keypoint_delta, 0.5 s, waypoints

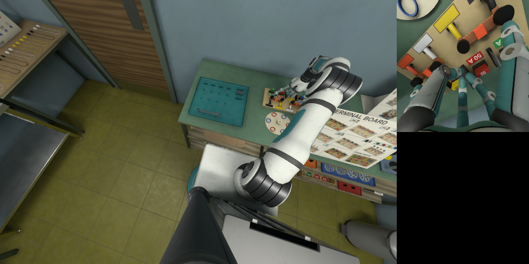R 629 761 572, 2 100 1, 31 -2 95, 7, tips 0 -10 146, 100 -33 139, 8 10 146, -7 9 146, -97 -31 140. Base. Camera 818, 0 93 36, 100 0 0

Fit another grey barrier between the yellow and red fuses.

R499503499499500496502500505t500498500i499500500m501502500r499502500l500500500 B500500500
